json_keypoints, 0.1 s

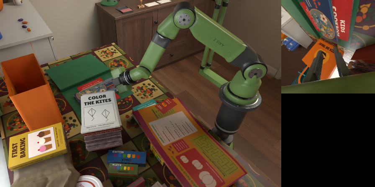R 447 -405 104, 60 -58 -55, 2 70 -71, 32. Camera 697 304 750, -40 -61 -68, -84 55 0
{"arm": {"points": [374.3, -335.8, 170.4, 446.3, -423.1, 122.8, 447.4, -386.6, 85.8]}}

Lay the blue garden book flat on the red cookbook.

{"arm": {"points": [365.5, -327.6, 206.5, 435.4, -413.9, 154.1, 437.3, -375.5, 119.1]}}
